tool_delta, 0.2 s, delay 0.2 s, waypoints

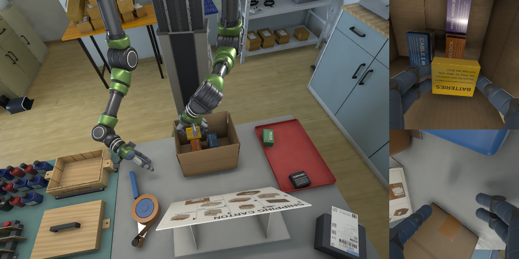R -291 773 407, 61 77 -19, -48 55 68, 60, tips 0 -40 146, 12 38 147, -12 38 146. L -77 671 503, -2 99 14, -99 0 -15, 55, tips 0 37 145, 12 -36 146, -12 -36 146. Base. Camera 1611, -8 79 61, 99 11 0

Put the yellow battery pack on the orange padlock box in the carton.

R499500500500500500501t500500500i500501500 L511500581500501500484t500488498i500510498m500510498 B500500500
